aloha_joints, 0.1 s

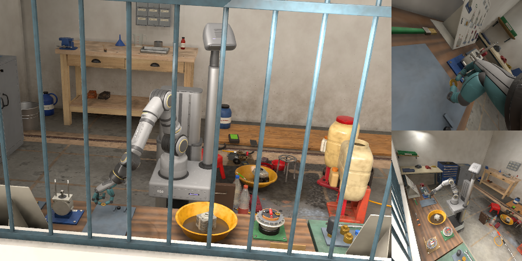R joints 31 17 9 118 -64 35 104, 434 -239 865, 4 -2 -100, 26 -96 3, 7, tips 15 25 91, 15 52 91, 6 37 55. Torso joints 484. Base. Camera 1966 224 1796, -93 -6 -35, -9 99 5
[0.535, 0.305, 0.151, 2.056, -1.123, 0.608, 1.818, 0.09, 0.015, 0.025, 0.091, 0.015, 0.052, 0.091, 0.006, 0.037, 0.055, 0.484, 0.000, 0.000, 0.000]

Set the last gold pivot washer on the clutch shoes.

[0.484, 0.146, 0.184, 2.139, -1.150, 0.595, 1.832, 0.00, 0.015, 0.028, 0.089, 0.016, 0.049, 0.090, 0.005, 0.037, 0.054, 0.484, 0.000, 0.000, 0.000]
